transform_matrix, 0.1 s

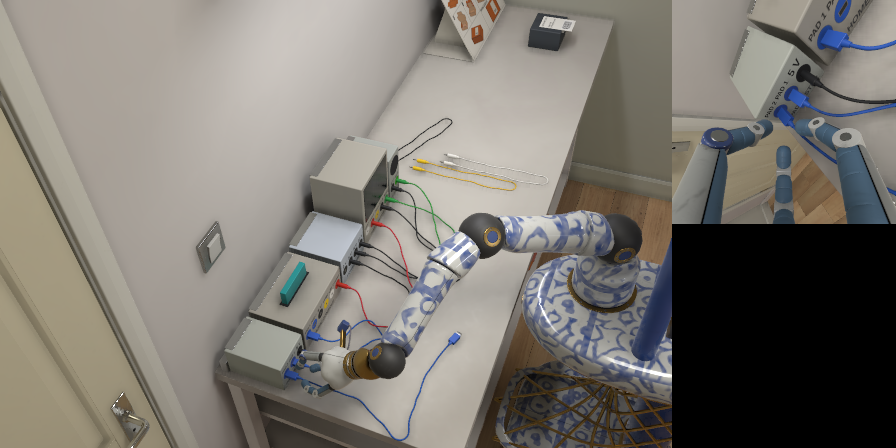R 610 487 903, 79 2 -62, -62 0 -79, 30, tips 0 -23 147, 20 11 147, -20 11 147. Base. Camera 68 1230 2287, 35 -61 -71, -90 -43 -8
matrix: 0.013 -0.619 0.785 0.610 -1.000 -0.002 0.015 0.487 -0.008 -0.785 -0.619 0.903; gripper: 0.030; thumb: 0.000 -0.023 0.147; index: 0.020 0.011 0.147; middle: -0.020 0.011 0.147
base: 0.000 0.000 0.000

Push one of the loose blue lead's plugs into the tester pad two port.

matrix: 0.013 -0.682 0.732 0.607 -1.000 -0.006 0.011 0.486 -0.003 -0.732 -0.682 0.910; gripper: 0.029
